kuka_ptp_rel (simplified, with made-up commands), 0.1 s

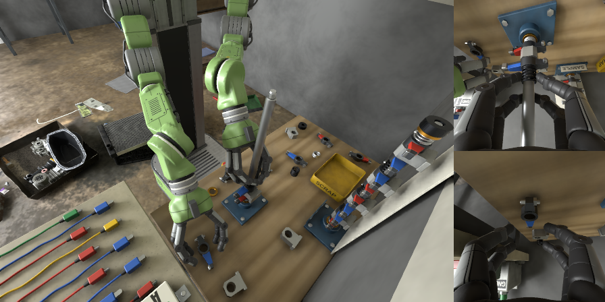R joints 20 -20 43 69 19 -58 -80, 570 -364 771, 64 -18 -74, 27 96 0, 48, tips 18 -32 147, 18 32 147, -18 32 146, -18 -32 147. L joints -49 0 49 51 -3 -76 -31, 545 -189 857, 65 -17 -74, 25 97 0, 19, tips 19 17 146, 18 -18 146, -18 -5 142, -18 7 142. Torso joints 697. Base. Camera 694 -448 1285, -46 48 -75, 68 73 5

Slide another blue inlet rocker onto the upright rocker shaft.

R: PTP_REL {A1 -0.22, A2 0.69, A3 -0.94, A4 -0.87, A5 -0.54, A6 1.35, A7 -0.22}
R: GRIP(29.9)
R: SET_thumb({thumb_x 0.0, thumb_y 5.0, thumb_z 0.0})
R: SET_index({index_x 0.0, index_y -5.0, index_z 0.0})
R: SET_middle({middle_x 0.0, middle_y -6.0, middle_z 0.0})
R: SET_ring({ring_x 0.0, ring_y 6.0, ring_z 0.0})
L: GRIP(5.5)
L: SET_thumb({thumb_x 0.0, thumb_y 8.0, thumb_z 2.0})
L: SET_index({index_x -1.0, index_y -9.0, index_z 3.0})
L: SET_middle({middle_x 0.0, middle_y -2.0, middle_z 1.0})
L: SET_ring({ring_x 0.0, ring_y 2.0, ring_z 1.0})
